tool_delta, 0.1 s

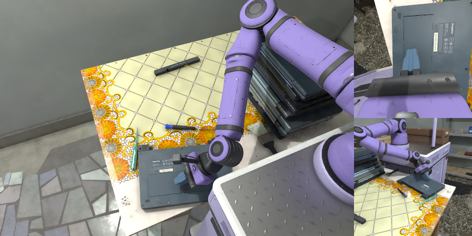R 39 740 250, -63 75 -19, -28 1 96, 0. Camera 798, 3 83 55, 100 -4 0

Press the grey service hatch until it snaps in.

R506496506507505493500
